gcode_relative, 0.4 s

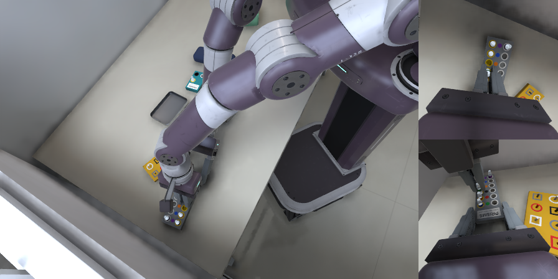R 547 53 21, 64 63 -45, 70 -71 0, 60. L 588 116 41, 19 17 -97, 70 -71 1, 10. Camera 499 355 722, -5 -48 -87, -91 39 -16

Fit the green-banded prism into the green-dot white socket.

T1 G91 G1 X0.0 Y0.0 Z0.0 A0.0 B0.0 C0.0 S49.6
T2 G91 G1 X-3.5 Y-21.8 Z23.8 A0.0 B0.0 C0.0 S8.5
